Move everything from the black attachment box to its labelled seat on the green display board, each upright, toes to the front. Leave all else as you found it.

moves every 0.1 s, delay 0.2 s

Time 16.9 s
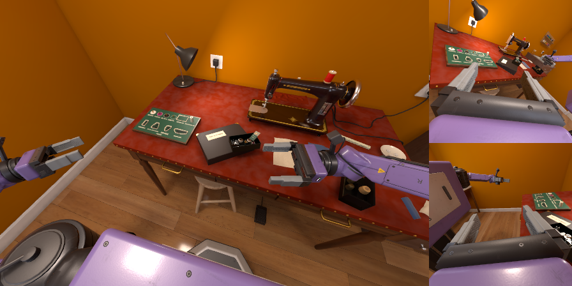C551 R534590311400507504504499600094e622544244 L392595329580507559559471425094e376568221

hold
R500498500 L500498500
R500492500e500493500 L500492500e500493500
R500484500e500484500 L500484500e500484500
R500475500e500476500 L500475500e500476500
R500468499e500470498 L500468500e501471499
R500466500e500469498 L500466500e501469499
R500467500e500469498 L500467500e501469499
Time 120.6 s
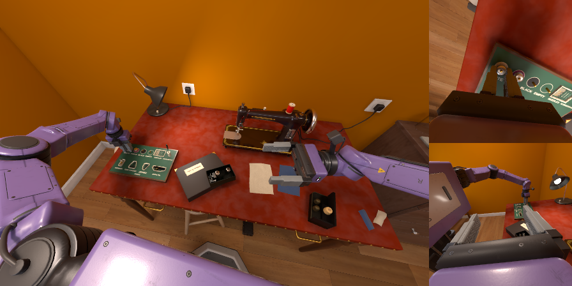C551 R533590311400507504504499600094e622544244 L381667379500600500600500509019e385574304

hold
hold
L500498500
L500489500
L500478500
L500469499
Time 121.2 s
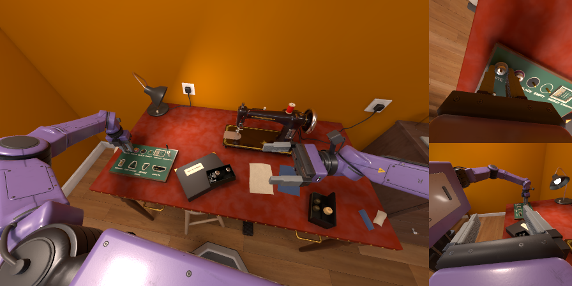C551 R533590311400507504504499600094e622544244 L381667379500600500600500509026e385574304

L502464499500499500500
L509462496499496500500
L519461493499492500500
L535467485498484499500
L550474479497477499500e489497485
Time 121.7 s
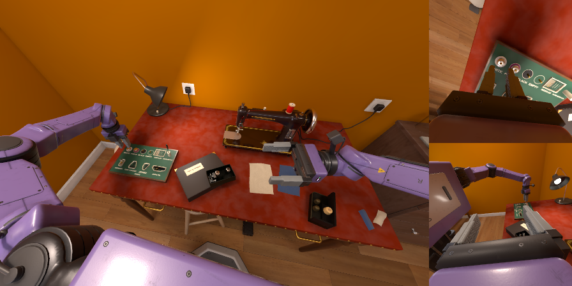C551 R533590311400507504504499600094e622544244 L383654378500600500599500512026e381570299

L564485472496471499500e492500488
L573492469495467499500e496500494
L578497467494465499500e499501499
L581499466494463498500e503498504
L582500466494463498500e505499508
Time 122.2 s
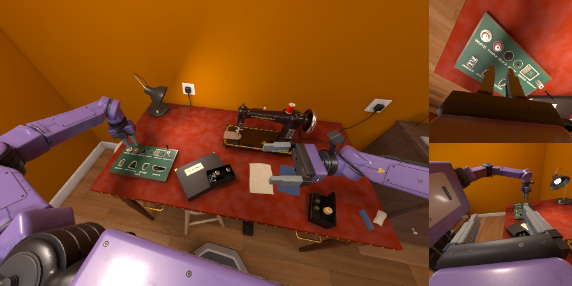C551 R533589311400507504504499600094e622543244 L403647370501600497591500542026e378569294

L582500465495463498500
L582500465495463498500
L583501465494463498500
L583501465494463498500
L583501465494463498500
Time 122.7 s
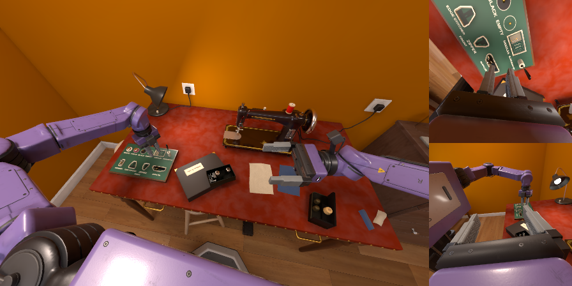C551 R533590311400507504504499600094e622544244 L434647357506600492560503580026e381568299

L583500465495463497500
L583500466495463497500
L583500466495463497500
L582501466494463497500
L579503467494465498500
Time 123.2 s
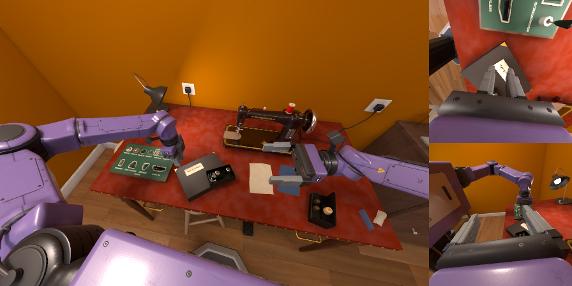C551 R533590311400507504504499600094e622544244 L468647343513599491511508599026e391567310

L573505470495468498500
L555510477496477498500
L535513485498486498500
L517512492
L507509496
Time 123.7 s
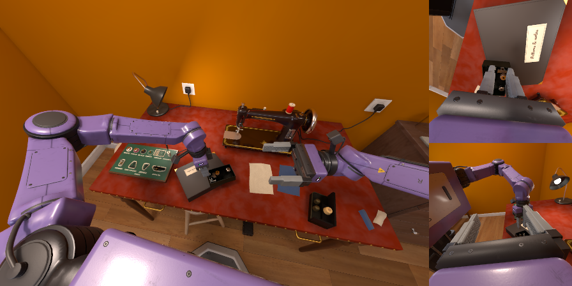C551 R533590311400507504504499600094e622544244 L492649333517598491475513596026e405569320

L503505498
hold
hold
hold
hold
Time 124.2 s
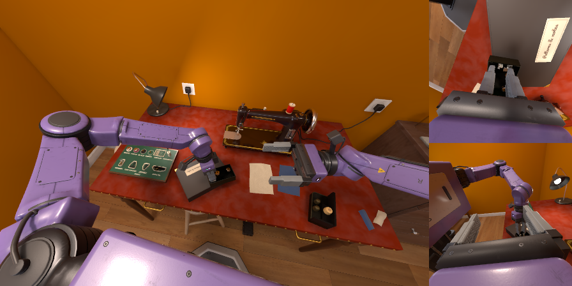C551 R533590311400507504504499600094e622544244 L495651332519598491472514595026e407570320

L500500500500500500488
L501502500
L501505500500501500500
L502507499500502500500
L501508499
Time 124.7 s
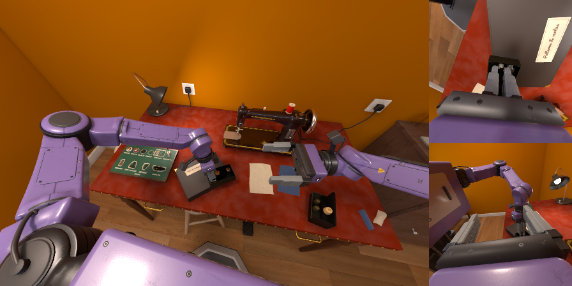C551 R533590311400507504504499600094e622544244 L495652332519598491472514595014e407571321

L502507499
L501508500
L501508500
L501508499
L501508499
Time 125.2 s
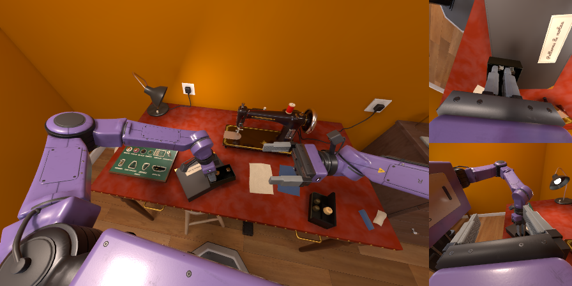C551 R533590311400507504504499600094e622544244 L495655332519598491473514595014e408572321

L502508499
L502508499
L502507499
L501505499
hold
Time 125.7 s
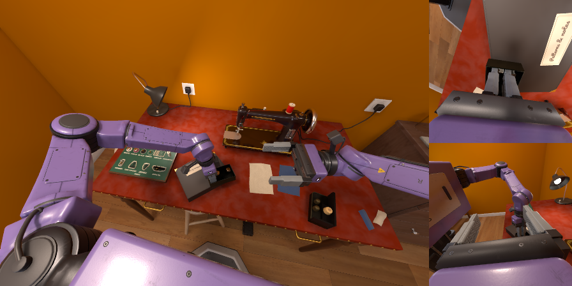C551 R533590311400507504504499600094e622544244 L496658331519598491473514595014e409573322

L500501500
hold
hold
L500500500500500499486
hold
hold
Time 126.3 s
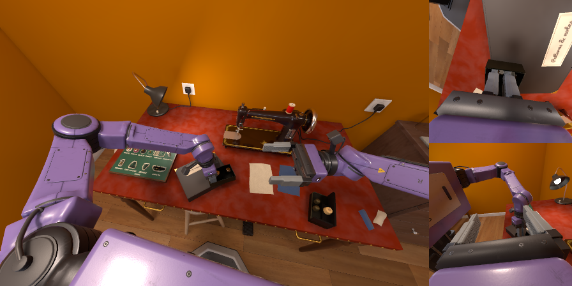C551 R533590311400507504504499600094e622544244 L496659331519598491473514595009e409574322

hold
L500498500
L500494501
L499487502
L498479502
L498476502
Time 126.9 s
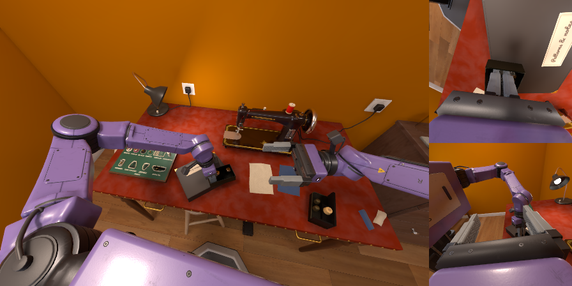C551 R533590311400507504504499600094e622544244 L496658332520598491473514595009e409573321

L499479502
L499485502
L500491502
L500495501
hold
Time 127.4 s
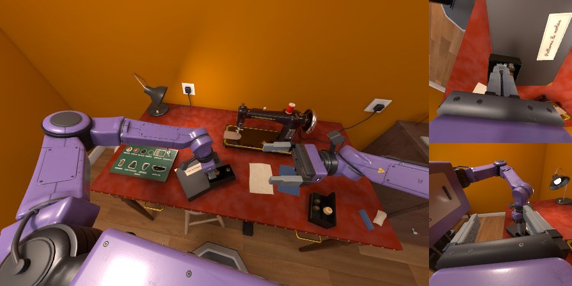C551 R533590311400507504504499600094e622544244 L496650332520598491473514595009e407570321

L500499500
hold
hold
L483500504501512500500
L467500507502523500500
L452499510502532499500
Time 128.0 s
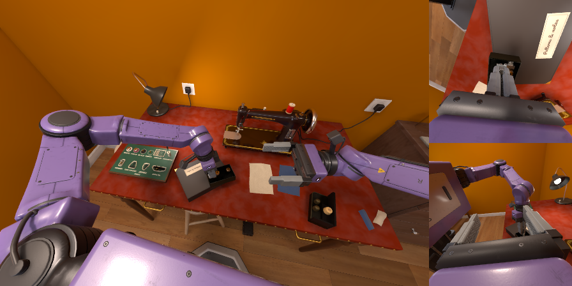C551 R533590311400507504504499600094e622544244 L495650333519598491475514596009e407570320

L447499511502536499500
L445500511503537499500
L445500511503538499500
L445500511503538499500
L445500512503538499500
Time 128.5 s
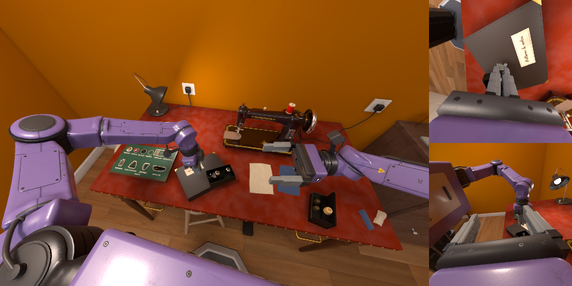C551 R533590311400507504504499600094e622544244 L476650337516598486520511597009e395568313

L444500512503538499500
L444500512503538499500
L444500513503538499500
L444500513503538499500
L444500512502538499500
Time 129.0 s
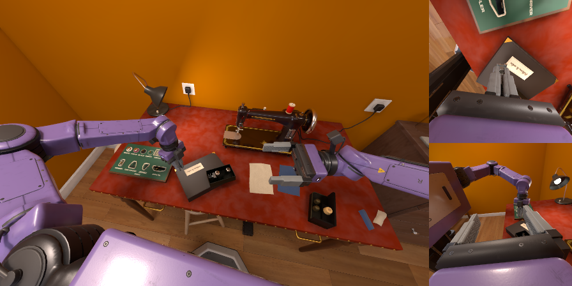C551 R533590311400507504504499600094e622544244 L452650342510598483569505572009e385567304

L444500512503538499500
L444500513503538499500
L444500513503538499500
L444500513503538500500
L444501514503538500500
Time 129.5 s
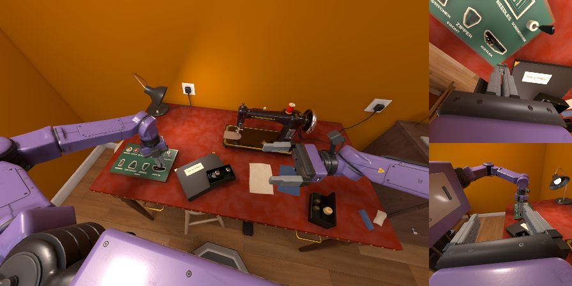C551 R533590311400507504504499600094e622544244 L433650346504599484594501535009e379568295

L446507513503537500500
L449514512503534499500
L462525509502526500500
L476533506501516500500
L489533503
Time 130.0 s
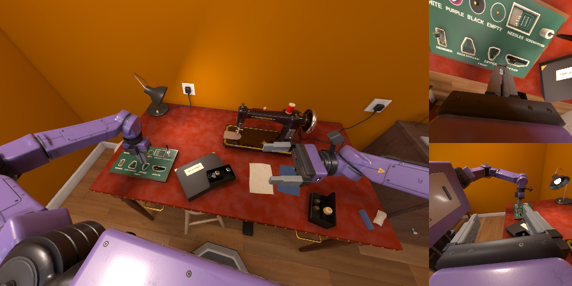C551 R533590311400507504504499600094e622544244 L413653351499599487599499489009e375570289

L496527502
L499518500501501500500
L500510500
hold
hold
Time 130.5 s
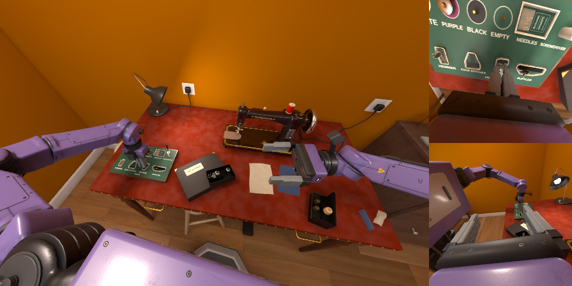C551 R533590311400507504504499600094e622544244 L411663352498599487598500482009e377571292

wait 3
L500501500
L501503500500499501500
L501505500
L501506500e500504502
L500506500
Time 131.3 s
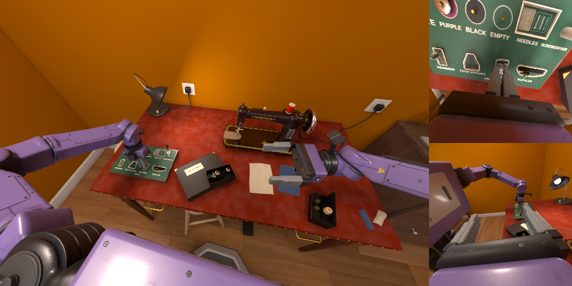C551 R533590311400507504504499600094e622544244 L411664352497599487598501482009e377571293

L500505500
hold
hold
L500501500
hold
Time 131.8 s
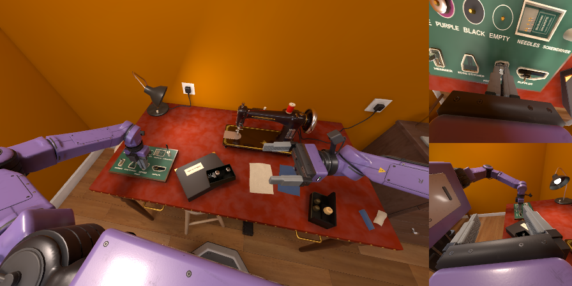C551 R533589311400507504504499600094e622543244 L411666352497599488598501483009e377572293

hold
L500500500500500500518
hold
hold
hold
L500498499
